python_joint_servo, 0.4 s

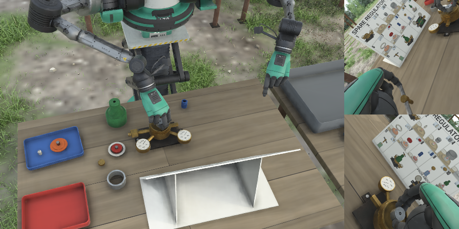R joints 126 48 -125 115 69 -45 56, 527 -125 92, 0 -1 -100, 94 34 0, 20, tips 15 28 124, 24 63 125, 7 63 125, -10 42 56, -22 41 51. L joints 71 77 -55 110 91 -63 -5, 505 288 141, -1 0 -100, -82 58 1, 43, tips 15 -8 125, 15 -85 125, 6 -45 63, -10 -43 56, -22 -42 51. Torso joints 231. Base. Camera 1217 -323 982, -61 21 -76, 29 96 4
right.servo_j([2.197, 0.846, -2.186, 1.999, 1.210, -0.784, 0.979])
right.gripper.move(0.020)
right.move_thumb(0.015, 0.028, 0.124)
right.move_index(0.024, 0.063, 0.125)
right.move_middle(0.007, 0.063, 0.125)
right.move_ring(-0.010, 0.042, 0.056)
right.move_little(-0.022, 0.041, 0.051)
left.servo_j([1.238, 1.350, -0.962, 1.921, 1.583, -1.104, -0.083])
left.gripper.move(0.043)
left.move_thumb(0.015, -0.008, 0.125)
left.move_index(0.015, -0.085, 0.125)
left.move_middle(0.006, -0.045, 0.063)
left.move_ring(-0.010, -0.043, 0.056)
left.move_little(-0.022, -0.042, 0.051)
torso.move(0.231)
base.move(0.000, 0.000, 0.000)

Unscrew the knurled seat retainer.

right.servo_j([2.003, 0.928, -1.982, 1.818, 1.812, -0.724, -0.173])
right.gripper.move(0.005)
right.move_thumb(0.016, 0.041, 0.120)
right.move_index(0.022, 0.054, 0.122)
right.move_middle(0.006, 0.054, 0.122)
right.move_little(-0.021, 0.041, 0.052)
left.servo_j([1.230, 1.351, -0.951, 1.924, 1.581, -1.107, -0.082])
left.gripper.move(0.028)
left.move_thumb(0.016, -0.021, 0.124)
left.move_index(0.016, -0.073, 0.125)
left.move_ring(-0.011, -0.044, 0.055)
left.move_little(-0.021, -0.041, 0.051)
